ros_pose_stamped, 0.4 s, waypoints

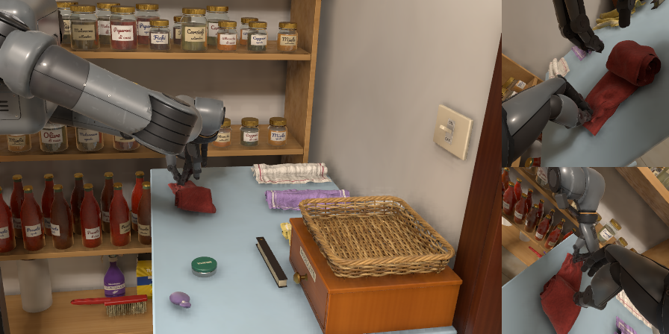R 432 191 105, 1 8 -100, -10 99 8, 44, tips 17 16 123, 26 76 125, 6 77 125, -15 77 121. L 400 314 20, 4 -2 -100, -100 8 -4, 0, tips 16 -44 123, 24 -50 125, 6 -47 125, -13 -47 121. Base. Camera 342 -1144 630, 17 92 -36, 99 -16 4
right_pose: {position: {x: 0.4317, y: 0.1910, z: 0.1054}, orientation: {x: -0.051, y: 0.998, z: 0.042, w: 0.008}}
right_gripper: {position: 0.0439}
right_thumb: {thumb_x: 0.0168, thumb_y: 0.0163, thumb_z: 0.1234}
right_index: {index_x: 0.0262, index_y: 0.0765, index_z: 0.1245}
right_middle: {middle_x: 0.0056, middle_y: 0.0770, middle_z: 0.1247}
right_ring: {ring_x: -0.0153, ring_y: 0.0773, ring_z: 0.1207}
left_pose: {position: {x: 0.3997, y: 0.3144, z: 0.0197}, orientation: {x: -0.678, y: 0.734, z: -0.018, w: 0.008}}
left_gripper: {position: 0.0000}
left_thumb: {thumb_x: 0.0157, thumb_y: -0.0445, thumb_z: 0.1228}
left_index: {index_x: 0.0237, index_y: -0.0503, index_z: 0.1249}
left_middle: {middle_x: 0.0056, middle_y: -0.0473, middle_z: 0.1247}
left_ring: {ring_x: -0.0126, ring_y: -0.0474, ring_z: 0.1205}
base: {forward: 0.0000, left: 0.0000, turn_left: 0.000}

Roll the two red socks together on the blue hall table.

right_pose: {position: {x: 0.4355, y: 0.1599, z: 0.1020}, orientation: {x: -0.035, y: 0.996, z: 0.083, w: 0.006}}
right_gripper: {position: 0.0459}
right_thumb: {thumb_x: 0.0168, thumb_y: 0.0153, thumb_z: 0.1234}
right_index: {index_x: 0.0262, index_y: 0.0775, index_z: 0.1245}
right_middle: {middle_x: 0.0056, middle_y: 0.0773, middle_z: 0.1245}
right_ring: {ring_x: -0.0149, ring_y: 0.0775, ring_z: 0.1207}
left_pose: {position: {x: 0.3990, y: 0.3150, z: 0.0173}, orientation: {x: -0.679, y: 0.734, z: -0.016, w: 0.007}}
left_gripper: {position: 0.0001}
left_thumb: {thumb_x: 0.0212, thumb_y: -0.0736, thumb_z: 0.1077}
left_index: {index_x: 0.0218, index_y: -0.0315, index_z: 0.1159}
left_middle: {middle_x: 0.0056, middle_y: -0.0373, middle_z: 0.1187}
left_ring: {ring_x: -0.0126, ring_y: -0.0480, ring_z: 0.1205}
base: {forward: 0.0000, left: 0.0000, turn_left: -0.001}
